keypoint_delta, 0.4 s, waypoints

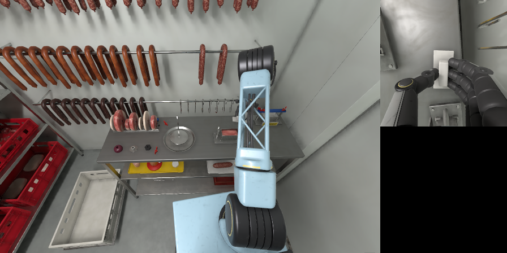R 395 819 803, -16 99 2, 14 0 99, 17, tips 0 -21 175, 30 19 177, 0 19 178, -30 19 177. Camera 856, 0 76 65, 100 0 0

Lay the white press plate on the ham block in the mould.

R475471486503501517498500487t500515494i500492498m500492497r500494498
